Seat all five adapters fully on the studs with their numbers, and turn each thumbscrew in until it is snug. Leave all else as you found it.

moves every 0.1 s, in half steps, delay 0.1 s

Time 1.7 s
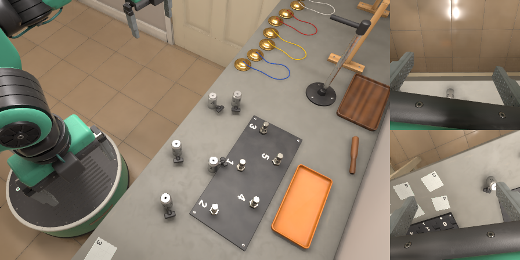C559 R449617294500600500570500572110e365574254 L471624411500600500569500572110e449610492

R497498501 L497498501
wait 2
R496498500 L498498499500502500500
L500500500499504502500
L503500499499506502500
L504502500497508501500e500510500
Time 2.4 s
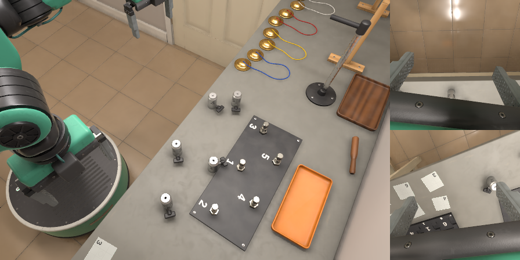C559 R449617294501600500570500572110e365574254 L471624411499600499571501570110e449610492

L504504500496510502500
L506504501498512503500
L509504501498512503500e504508493
L510506499495514504500e504514493
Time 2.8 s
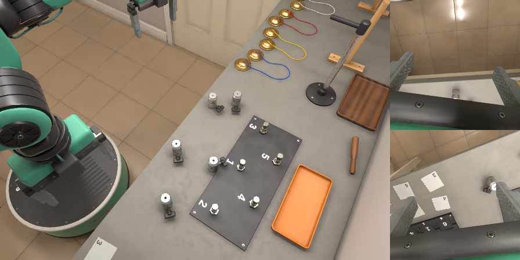C559 R449616294501600500570500572110e365574254 L474626411496600497577505564110e449612491

L510506499493516503500e501518498
L512510500495518504500e502514497
L513508499495520504500e506516494
L514510497493520503500e505514492
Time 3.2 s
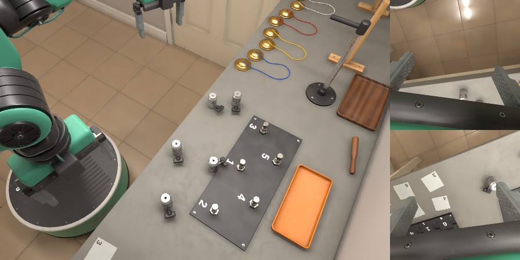C559 R449616294501600500570500572110e365574254 L477628411492599494585510552110e449616490

L515512495492522505500e505518492
L516514493492524505500e508518491
L516516493492526505500e509518489
L517516492491528504500e509518489
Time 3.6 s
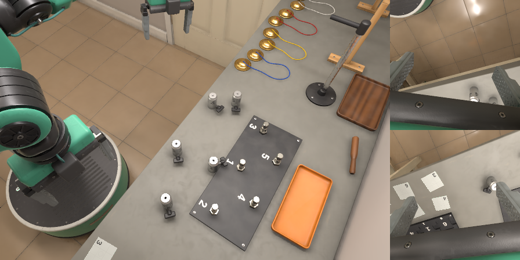C559 R449617294500600500570500572110e365574254 L481632410487599490592516534110e450620489

L518516490489528503500e507520488
L516518489491530504500e511520486
L518518486490532501500e513520482
L520520484489532503500e514522481
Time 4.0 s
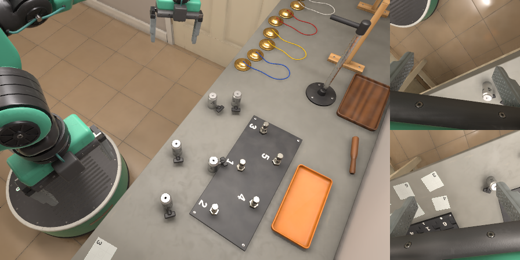C559 R449617294501600500570500572110e365574254 L486636407481597486597520510110e453625485

L519520481489532503500e516514482
L517520480490534501500e517514480
L517518477488536500500e519512477
L519518474488536500500e520512475
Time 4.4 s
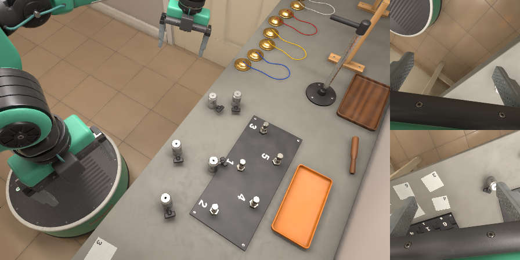C559 R449617294501600500570500572110e365574254 L490641402475595483596522482110e456628481

L519520474488536500500e521510473
L518518471487538499500e520512472
L516516470487538499500e522510469
L516514470489536498500e524504470
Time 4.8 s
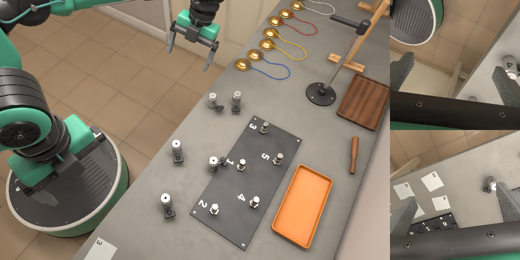C559 R449616294501600500570500572110e365574254 L495646396470594483586519453110e461631474

L516514470490536496500e524502470
L516512470490536496500e525500468
L516510470490536496500e525496468
L516508470490536496500e523498467
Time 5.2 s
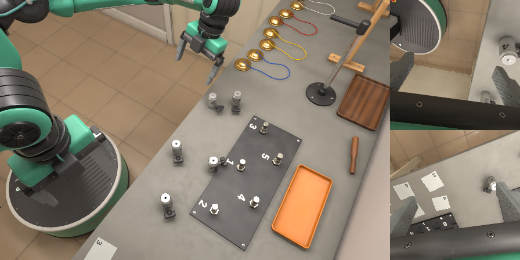C559 R449617294500600500570500572110e365574254 L500649389467593485569513429110e466630468

L516504470492536495500e523496467
L517504473492536495500e522492469
L516502475493534496500e521490471
L517500477494532494500e521488471
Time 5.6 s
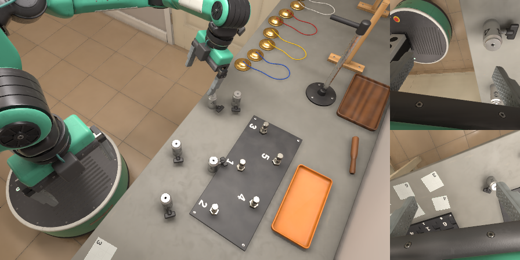C559 R449617294501600500570500572110e365574254 L504650383466594489547507412110e471628461

L516498479494530494500e519484474
L514496481494528494500e518486471
L515496483496528495500e517486473
L516496486499526494500e517484473
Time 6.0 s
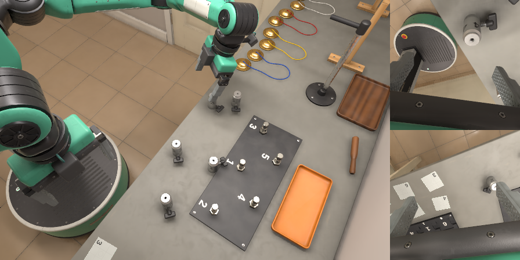C559 R449617294501600500570500572110e365574254 L508650378468594493526502403110e475624456

L516494486499524494500e514484478
L515492488496522495500e514482478
L513492491498520496500e511484483
L511492493499518494500e511484483
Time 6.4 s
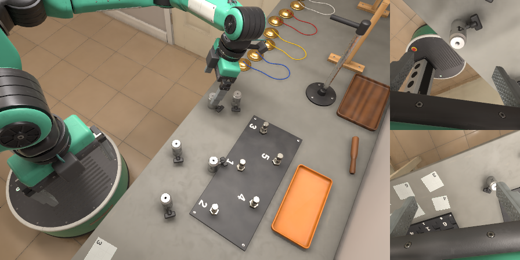C559 R449617294501600500570500572110e365574254 L512649376470595498508500400110e478620452

L510492495500518496500e510482485
L509490496499516497500e508482486
L509490496499512497500e507492485
L507492497499510497500e507494485
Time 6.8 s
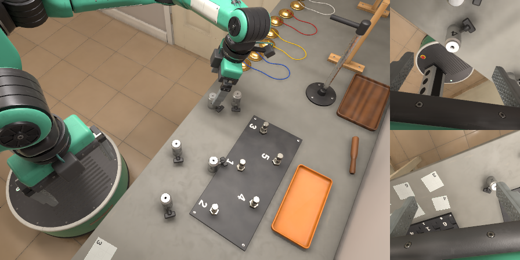C559 R449617294501600500570500572110e365574254 L515648375473596501496500400110e479617450

L504494498499508497500e505488492
L503494499499506497500
L502494501501504498500
L500496500501502498500
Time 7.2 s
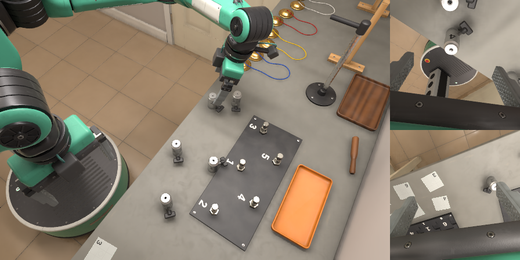C559 R449617294501600500570500572110e365574254 L516647374474596502491500400110e480615449

hold
hold
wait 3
L494496501
hold
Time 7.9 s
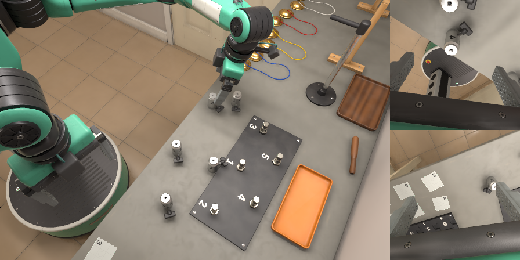C559 R449617294500600500570500572110e365574254 L516647374474597503491500400110e480615449

L496496500
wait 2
L496514502500502500460
L494530506500502500460
L493540507500500500460
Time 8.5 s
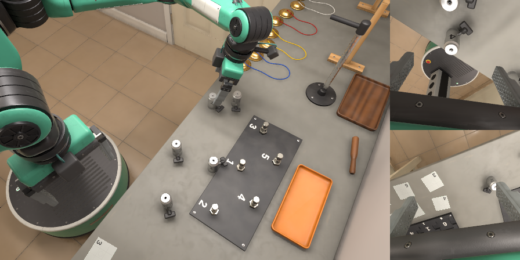C559 R449617294501600500570500572110e365574254 L516649375474597503490500400100e479616450

R497498501 L490540508500500500460
L490542505500500500474
L490540505
L488538504
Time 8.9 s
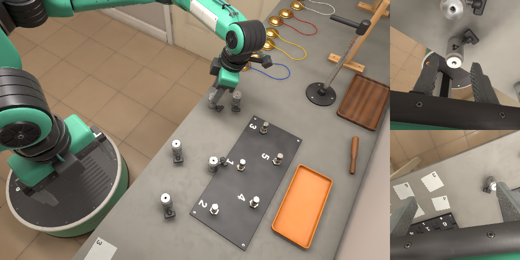C559 R449617294501600500570500572110e365574254 L514659376474597503490500400044e478618453

L487534501
L491520499
L496504500
hold
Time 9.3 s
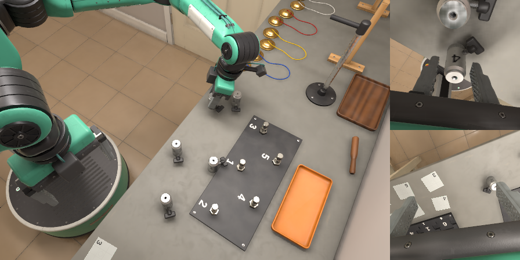C559 R449617294500600500570500572110e365574254 L513666376474597503490500400044e477619454

L497496501500500500460
L497498501500500500460
L497498501500500500460
hold
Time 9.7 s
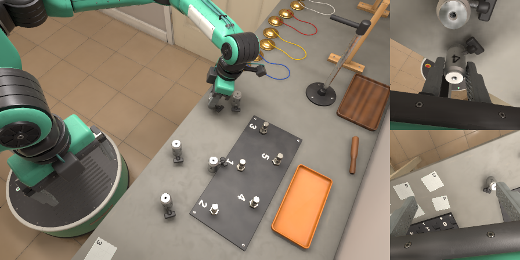C559 R449617294501600500570500572110e365574254 L513665376474597503490500400027e477619454

hold
hold
R490498494 L497474501
R481498488 L498446499
R469498478 L499420494e510480485
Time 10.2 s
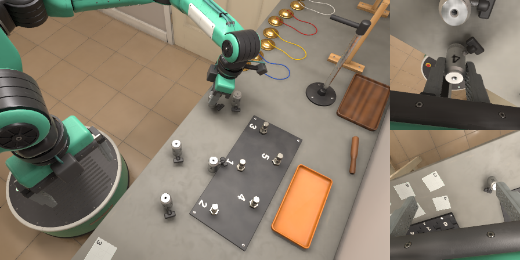C559 R447617293500600500570500572110e364574252 L513660376474596503490500400027e477618454

R458498469 L500408486498496499500e514474478
R451498462 L503424473500482500500e515486469
R444498458 L506454464500464500500
R440498456 L510478454500444500500
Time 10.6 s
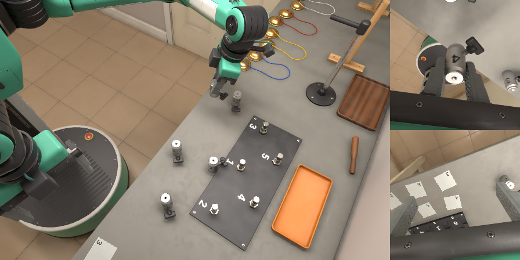C559 R437616285501600500570500572110e354575244 L514645371474597499505500400027e480614449

R439498455 L512490451501430498500
R439498455 L513496442501424498500
R442498457 L516498437500422500500
R449498461 L518498433500422500500
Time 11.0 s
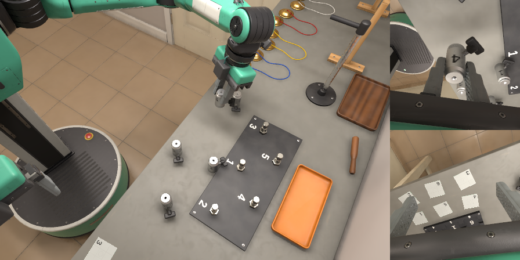C559 R424616275501600500570500572110e340576236 L518644358479597485558501419027e482616443

R456500468e458502481 L518498433500422500500
R467500477 L518496433501422498500
R478498486 L519496436499422497500e510500461
R487498494 L519498436498422499500e509502459
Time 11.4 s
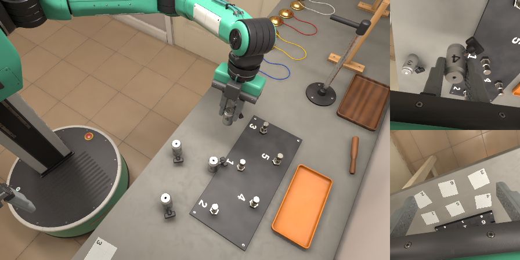C559 R417617270501600500570500572110e333577233 L523644344491597476594501466027e484617435

L519496436500422500500e509502451
L519496439501422498500e510498447
L519498439501422498500
L519496439498422499500
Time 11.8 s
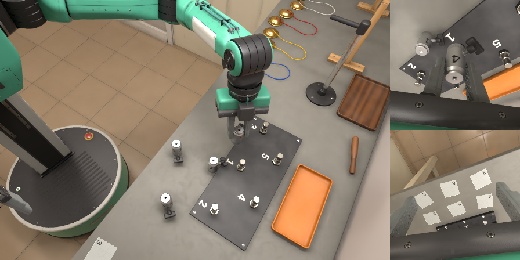C559 R417617269500600500570500572110e333577233 L528644329506597476597500525027e486617424

L518498441500422500500
L518496441501422498500
L518496441501422498500
L516496441500422500500
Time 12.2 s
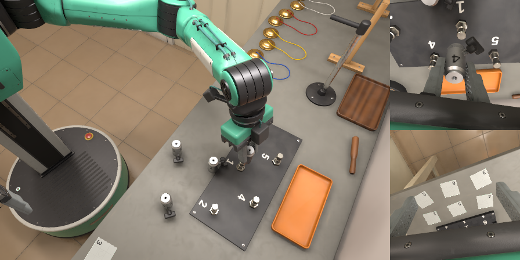C559 R417617269500600500570500572110e333577233 L533644316519597484565500576027e486616408

L516496441501422498500
L517496442499422497500e486480402
L515498446499424497500
L512496455501434498500
